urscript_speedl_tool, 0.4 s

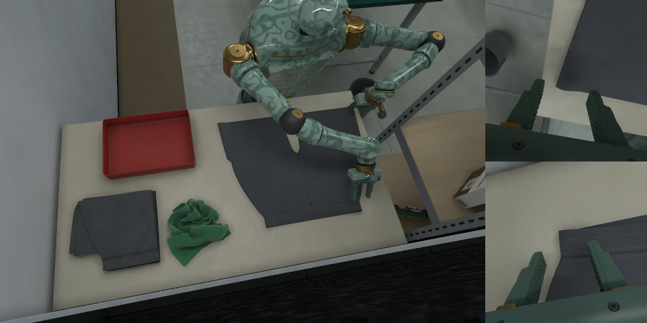R 523 1078 301, 12 77 -63, -98 0 -19, 50. L 573 1080 712, -4 97 25, -98 0 -18, 50. Base. Camera 1136, 5 93 37, 100 -6 0

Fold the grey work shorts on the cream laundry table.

speedl(in_tool([-0.004, 0.003, 0.006, 0.00, 0.00, 0.00]), a=5) # right
rq_move(139) # right
speedl(in_tool([0.002, 0.002, 0.006, 0.00, 0.00, 0.00]), a=5) # left
rq_move(139) # left
set_base([0.000, 0.000, 0.000])
